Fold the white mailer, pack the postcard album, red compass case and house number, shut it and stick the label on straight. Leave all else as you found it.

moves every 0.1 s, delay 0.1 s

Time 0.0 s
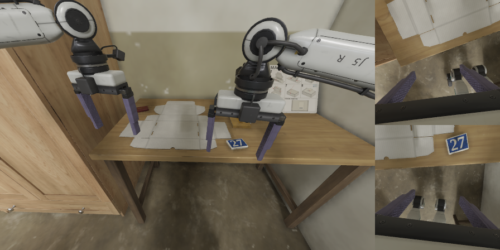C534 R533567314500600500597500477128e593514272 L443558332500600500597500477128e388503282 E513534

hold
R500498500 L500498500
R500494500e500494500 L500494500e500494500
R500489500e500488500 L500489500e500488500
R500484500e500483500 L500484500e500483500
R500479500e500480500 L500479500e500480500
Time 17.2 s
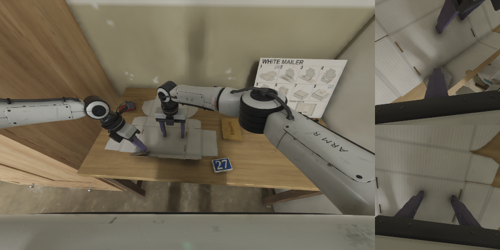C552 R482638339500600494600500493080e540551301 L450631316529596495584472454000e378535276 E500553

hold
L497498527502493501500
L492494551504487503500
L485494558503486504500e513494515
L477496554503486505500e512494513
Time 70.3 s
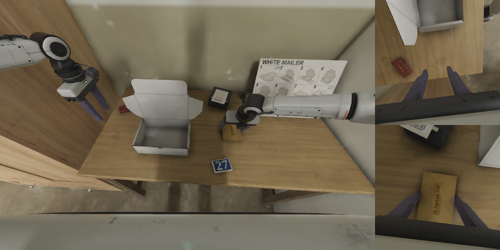C553 R559638349503595531600500491095e609539287 L407602344500600500495500400055e379522275 E500553

hold
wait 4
R500478500
R500455499
R498445496
R494449489
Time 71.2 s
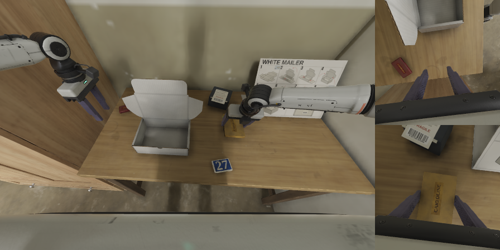C553 R559626348503595531600500491095e611534285 L407602344500600500495500400055e379522275 E500553

R488463476
R481476462
R477485455
R474488455500499500500e496490502
R466492462
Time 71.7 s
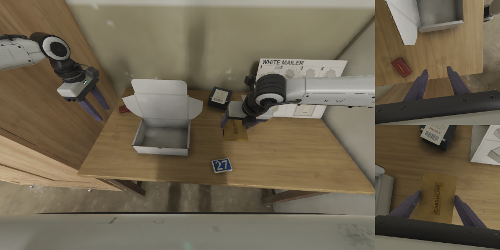C553 R550610331503595531600500491095e614527281 L407602344500600500495500400055e379522275 E500553

R458495470499499500500
R451499484
R448502497
R448505507500499501500
R448506512
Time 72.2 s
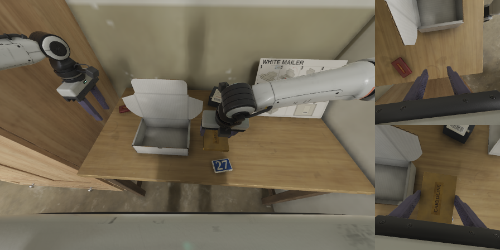C553 R525609321503595531600499492095e598524293 L407602344499600500495500400055e379522275 E500553

R448506514
R448506514500499501500
R449506514
R449506514501498501500
R449506515
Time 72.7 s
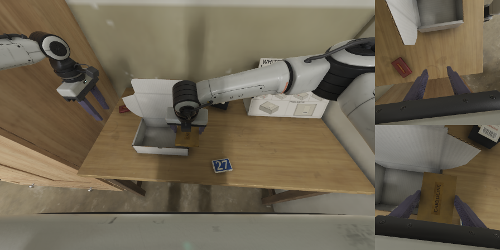C553 R498613329502595530600500493095e571529303 L407602344499600500495500400055e379522275 E500553

R452505514
R470502508
R490500503
hold
R502500501500500500500
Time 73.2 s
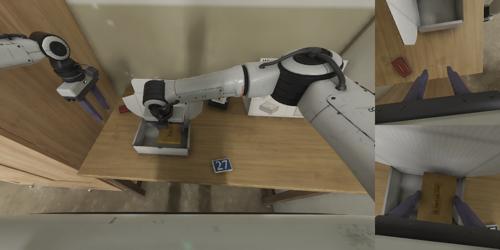C553 R481615333501595531600500494095e553533304 L407602344500600500495500400055e379522275 E500553

hold
R500503500
R500519501
R501536501
R501543500
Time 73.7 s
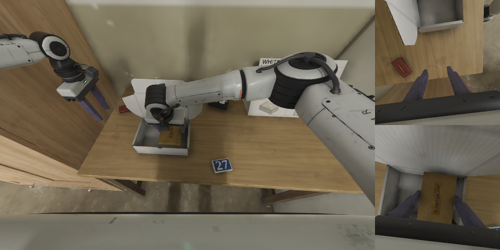C553 R482620334502595531600500494095e552535304 L407602344500600500495500400055e379522275 E500553

R501540500
R500529500
R500517500500500500512
R500507500
hold
